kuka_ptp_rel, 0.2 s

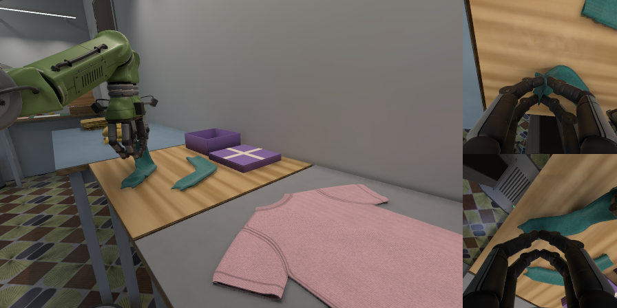R joints -42 -27 55 86 118 150 112, 323 21 82, 0 0 -100, 67 75 0, 0, tips 18 -8 146, 18 5 146, -18 6 146, -18 -7 146. L joints -7 -48 75 81 129 136 -123, 363 163 82, 0 0 -100, 19 -98 0, 0, tips 19 15 145, 18 0 145, -18 -8 148, -18 7 148. Torso joints 720. Base. Camera 242 -617 241, 51 81 -28, 84 -54 -4

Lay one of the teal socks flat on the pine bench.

R: PTP_REL {A1 -0.03, A2 0.56, A3 -1.43, A4 0.36, A5 0.93, A6 -1.11, A7 0.71}
R: SET_thumb({thumb_x 0.0, thumb_y -3.2, thumb_z 0.4})
R: SET_index({index_x 0.0, index_y 4.6, index_z 1.0})
R: SET_middle({middle_x 0.0, middle_y 3.4, middle_z 1.2})
R: SET_ring({ring_x 0.0, ring_y -3.7, ring_z 0.7})
